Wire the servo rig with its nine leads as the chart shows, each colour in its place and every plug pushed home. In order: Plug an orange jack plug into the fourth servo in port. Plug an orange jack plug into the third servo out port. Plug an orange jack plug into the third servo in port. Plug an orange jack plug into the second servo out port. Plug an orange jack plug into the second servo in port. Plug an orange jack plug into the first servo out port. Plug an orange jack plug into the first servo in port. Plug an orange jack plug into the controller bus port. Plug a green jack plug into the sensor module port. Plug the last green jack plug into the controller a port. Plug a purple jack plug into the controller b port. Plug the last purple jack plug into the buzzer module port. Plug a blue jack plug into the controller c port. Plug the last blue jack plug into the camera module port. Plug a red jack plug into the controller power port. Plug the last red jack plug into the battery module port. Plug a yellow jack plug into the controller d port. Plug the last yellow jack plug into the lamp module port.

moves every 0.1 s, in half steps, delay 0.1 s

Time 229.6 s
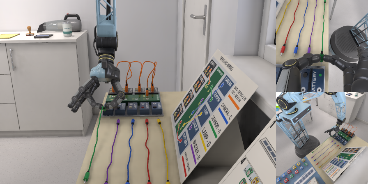C520 R464606496498578437400497500003t500485658i530613666m500512660r470613666e465450485

Rt500509495i500498501r500499501
Ri500498501m500486492
hold
Rt500510494i500498501m500484491r500501499
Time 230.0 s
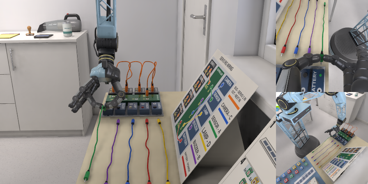C520 R464606496498576436400497500003t500485658i530610668m500512660r470613667e465451486

hold
Rt500511493i500498502m500483490
Ri500498501m500482489r500498501
Rt500512493i500498502r500496502
Rt500512492i500497501m500481488r500496503
